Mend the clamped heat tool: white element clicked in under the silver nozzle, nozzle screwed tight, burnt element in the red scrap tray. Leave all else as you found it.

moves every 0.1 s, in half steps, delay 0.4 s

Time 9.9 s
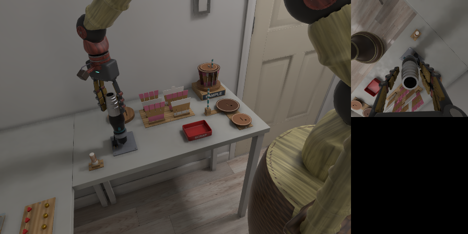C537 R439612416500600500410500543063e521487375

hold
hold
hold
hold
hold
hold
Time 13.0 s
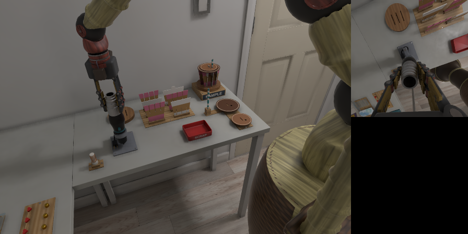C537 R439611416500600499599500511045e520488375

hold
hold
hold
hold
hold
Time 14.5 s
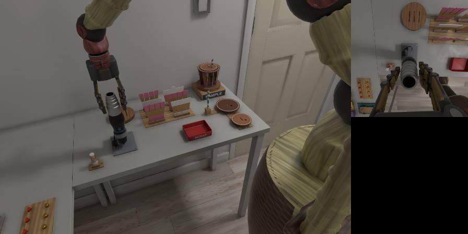C537 R439611416500600500595500531058e521487375

R504496499500608502500
R504496499500608500500
R502496498500608500500
R502496500502606500500
R502496500502606502500
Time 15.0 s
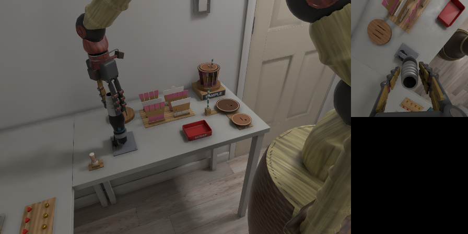C537 R439611416500600500579500438058e521488375

R502496498500608502500
R504496499500608502500
R504496501500608500500
R502494500500608500500
R502496498500608502500
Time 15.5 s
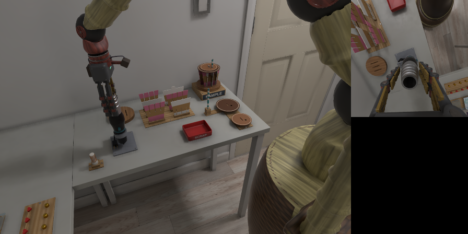C537 R439612416500600500484500401058e521488375

R502496498500606502500
R504496499500606502500
R502494500500608502500
R504496499500608500500
R504496499500608500500
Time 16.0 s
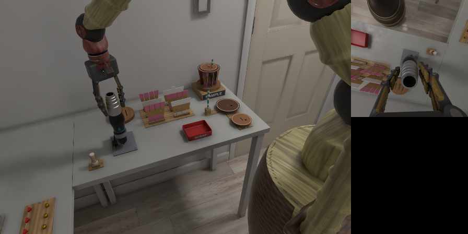C537 R439612416500600500409500459058e521488375

R502496498500608502478
R502496498500608502500
R504496499500600500500
R504498499500562500500
R502496500500516500500
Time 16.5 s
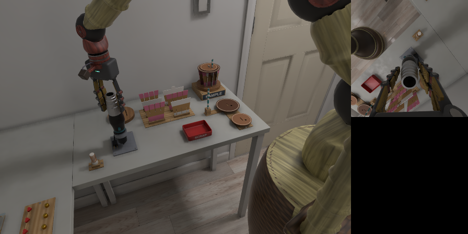C537 R439611416500600500415500553058e521488375

R502496500500460500500
R502496500502418500500
R502496500502396500500
R502496500500392500500
R502496500500392500500
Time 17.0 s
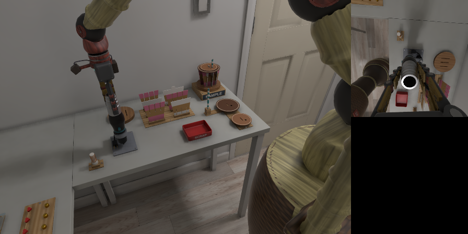C537 R439611416501600499453501588046e520488375

R502496500500392500500
R502496500500392500500
R502496500500392498500
R502496500500392498500
R502496500500392498500
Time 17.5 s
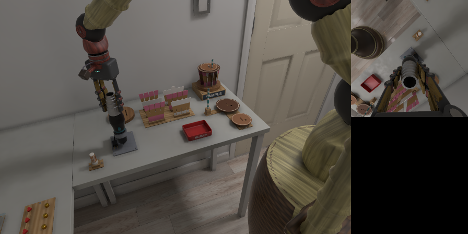C537 R439611416500600500401500515045e521488375

R502496498500392498500
R504496499500394498500
R504496499500394498500
R504496499502392500500
R504496499502392500500
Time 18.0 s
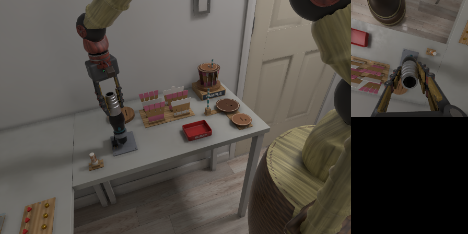C537 R439611416500600500433500426045e521488375

R504496499500392498500
R504496501502392498500
R504496501502392498500
R504496501500392500500
R504496501500392500500
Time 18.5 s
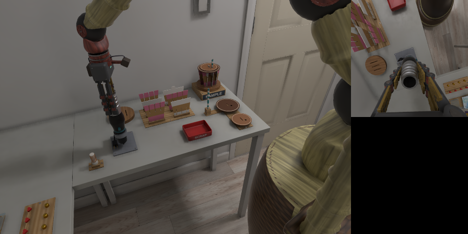C537 R439611416499600499513500401045e521488375

R504496501500392500500
R504496501502392498500
R504496501502392498500
R504496501500392498500
R504496501500392498500
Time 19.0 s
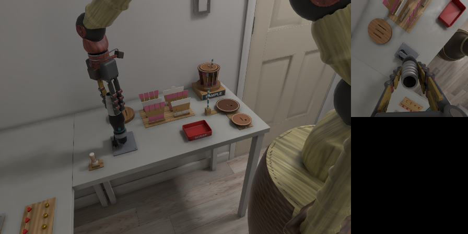C537 R439611416500600499594500465045e521488375

R504496501500400498512
R504496501502436500500
R504496501502474500500
Re483502508
Re483504508
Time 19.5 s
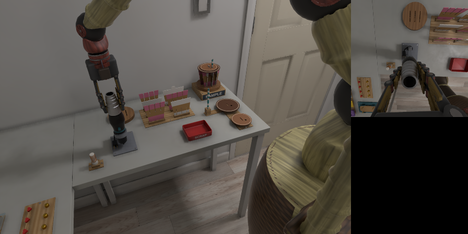C537 R439611416500600499587500550045e521488375

hold
R502496498500500500500
hold
hold
hold
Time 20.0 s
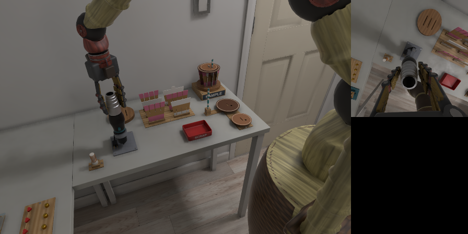C537 R439611416500600500569500573057e521487375

R502496500500544500500
R502496500500588500500
R502496498500608500500
R504496499500608502500
R504496499502608502500
R504496499502608500500
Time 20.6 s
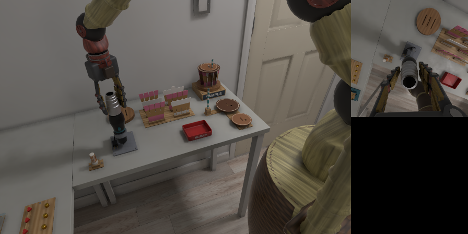C537 R439611416500600500576500565057e521487375

R502496498500608500500
R502496500500608502500
R504496501500608502500
R504496501500608502500
R502496500500608500500
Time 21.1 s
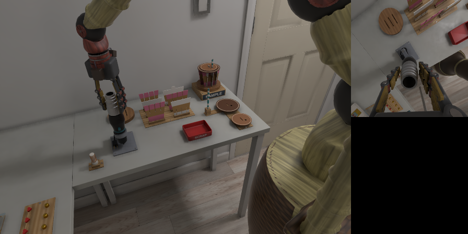C537 R439611416500600500593500464057e521488375

R502496498500606500500
R502496498500606500500
R504496499500608502500
R504494501500608502500
R504496499500608502500
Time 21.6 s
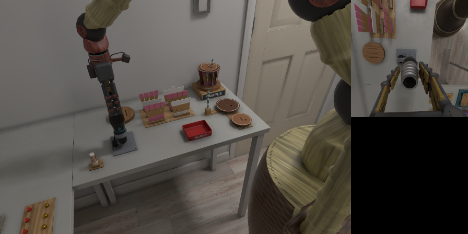C537 R439611417500600500531500405057e521488375

R502496498500608500500
R502496498500608500500
R502496500500606500500
R504496499500606502500
R504496499500608502500
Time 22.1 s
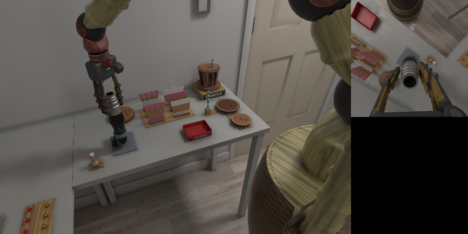C537 R439611417500600500439500421057e521487375

R504496499500608502500
R504496499500608500500
R502496498500608500478
R502496500500608500500
R504498501500600502500
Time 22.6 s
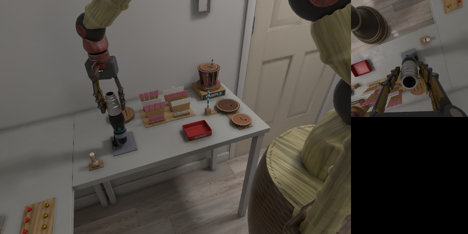C537 R439611416500600500400500506057e521488375

R504496501502562502500
R502496498502516500500
R500494498500460500500
R500496500500418500500
R500496500500396500500
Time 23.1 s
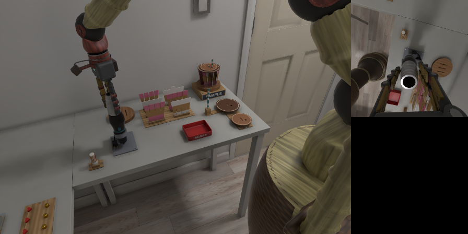C537 R439611417500600500454500589050e521488375

R500496500500390500500
R502496500500390500500
R502496500500390500500
R502496498500390500500
R502494498500390498500
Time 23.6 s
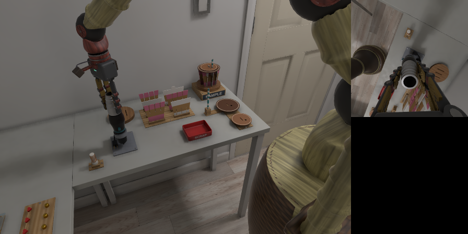C537 R439611416500600500415500552045e521488375

R502494498500392498500
R502496498500392498500
R504496499500392498500
R504496499500392498500
R504496499500392498500
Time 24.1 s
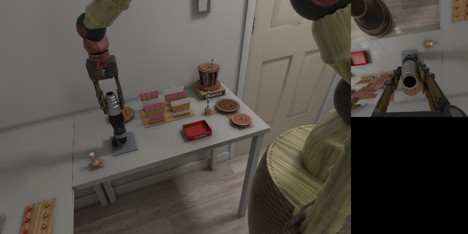C537 R439611417500600500406500467045e521488375

R504496499502392498500
R504496499502392498500
R506496499502392498500
R506496501502392498500
R506496501502392498500
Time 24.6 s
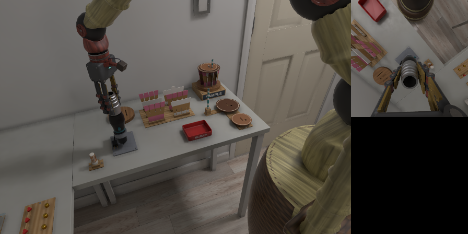C537 R439611416499600499475499403045e521488375

R506496501502392498500
R506496501502392498500
R506496503502392498500
R504496503502392498500
R504496503500392500500
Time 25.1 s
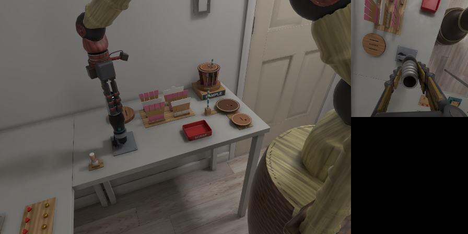C537 R439611416500600499573500432045e521488375

R504496503500392500500
R504496503502392498500
R504496503502400500513
R504496503502436500500
Re483500508
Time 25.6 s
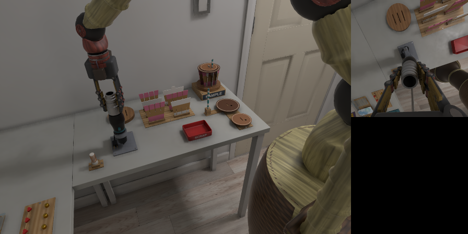C537 R439611416500600499599500513045e521488375

Re483500508
hold
R502494498500500500500
hold
hold
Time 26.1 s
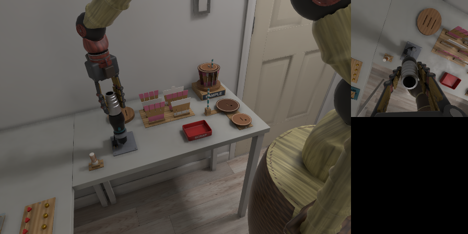C537 R439611417500600500569500572054e521488375

hold
R504496499500544500500
R504496499500586500500
R502496498502606502500
R502496500502608502500
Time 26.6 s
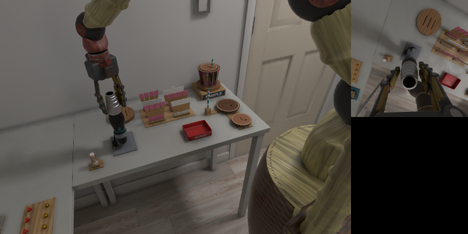C537 R439611416500600500569500572058e521488375

R504496499500608500500
R504496501500608500500
R502498500500608502500
R502496500500608502500
R504496499500606500500
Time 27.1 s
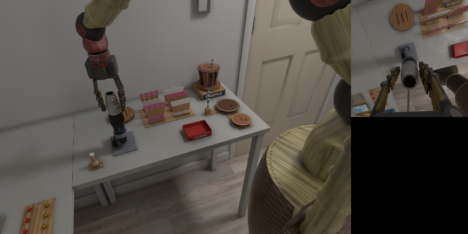C537 R439610416500600500600500492058e521487375

R504496499500606500500
R502498498500608502500
R502496500500608502500
R504496499500608500500
R504496499500608500500
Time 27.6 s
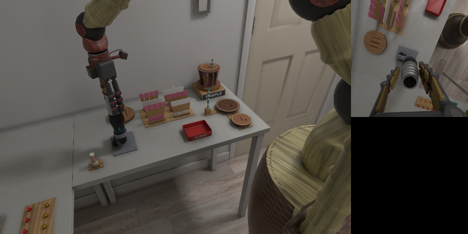C537 R439611416500600500558500418058e521488375

R502496498500608500500
R502496500500608502500
R504496501500606502500
R504496499500606502500
R504496499500608500500
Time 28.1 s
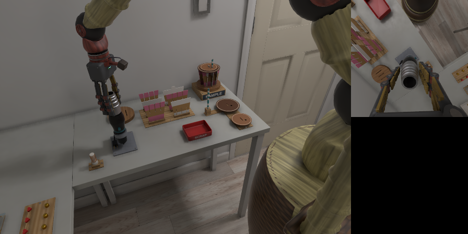C537 R439611416500600500455500411058e521488375

R502496498500608500500
R502496498500608500500
R502496498502608502500
R504496501502608502500
R504494501500606502478
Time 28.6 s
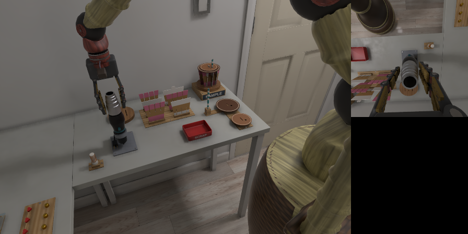C537 R439611416500600500401500487058e521488375

R502496500500606502500
R502496498500600500500
R502496498500564500500
R502496498500516500500
R502494500500460502500
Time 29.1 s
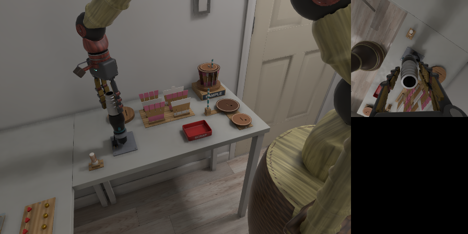C537 R439611417500600500433500575058e521488375

R502494500500418500500
R502492500500396500500
R502492500500392500500
R502490500500392500500
R502490500500392500500
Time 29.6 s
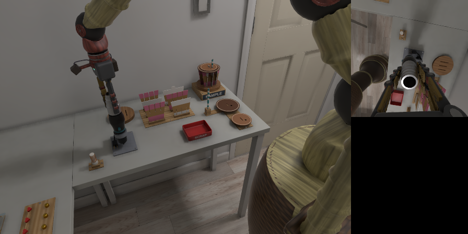C537 R439611416500600500440500580045e521488375

R502490500500392500500
R504490501500392500500
R504490501500392498500
R504490501500392498500
R504490501500392498500
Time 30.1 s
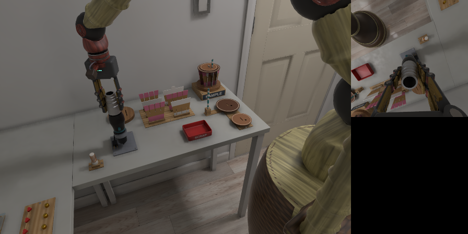C537 R439611416500600500400500495045e521488375

R504490501500394500500
R504490501502394500500
R504490501502392500500
R504490501500392498500
R504490501500392498500
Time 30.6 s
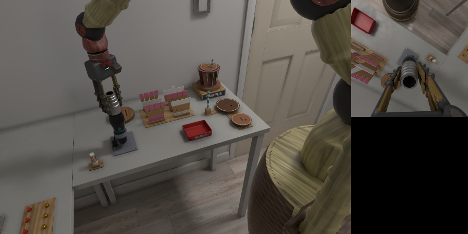C537 R439610416500600499448500414045e521488375

R504490501500392498500
R504490501500392500500
R504490503500392500500
R504490503500392498500
R504490503502392498500
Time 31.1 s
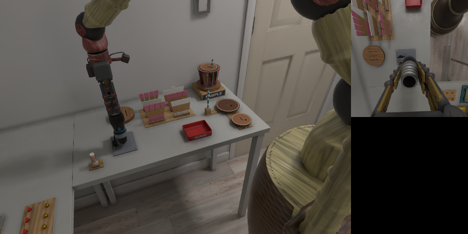C537 R439610416500600500542500409045e521488374

R504490503502392498500
R504490503502392498500
R504490503502392498500
R504490503502392498500
R502496500500400500500
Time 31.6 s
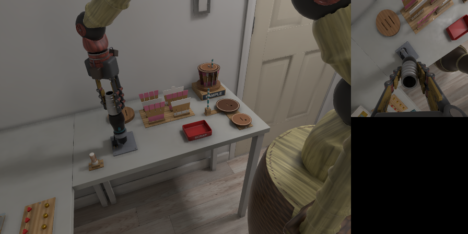C537 R439610416500600499599500484045e521488375

R502500498500436500500
R505498497500474500500
R505498497
hold
hold
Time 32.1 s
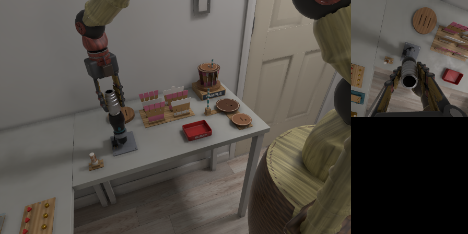C537 R439609417500600500572500569045e521487375

hold
R504478499
R504456499
R502438500
R504434499
R502424500
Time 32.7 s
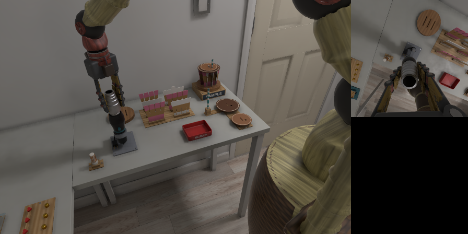C537 R439609416500600500569500573045e522487374

R506418501
R518422501
R532434503
R558460504
R582488508
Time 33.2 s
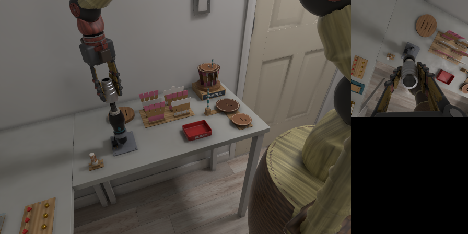C537 R439593417500600500569500573045e527480372

R598514510500502498500
R600528510
R590552509500504498500
R574570507500508500500
R554588506498510500500
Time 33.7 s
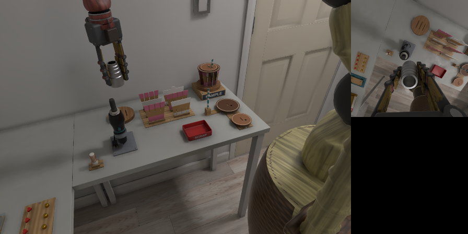C537 R450583418499600500569500573045e536472370

R538598503500510500500
R530602502500510498500
R526602500502510500500
R522602501502508502500
R518604501500506502500
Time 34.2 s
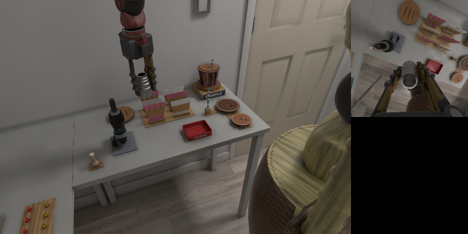C537 R471601421500600499573501568045e542472373

R514604500500506500500
R510604499
R506598499
R502590498
R502568500
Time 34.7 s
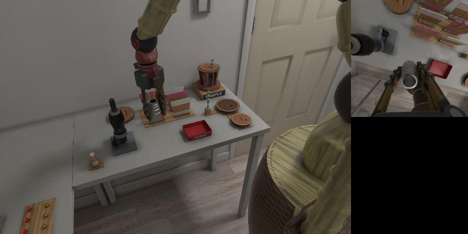C537 R476629421500600499578500562045e534485381

R502546500
R502526500
R502520498500500502517
hold
R502502500
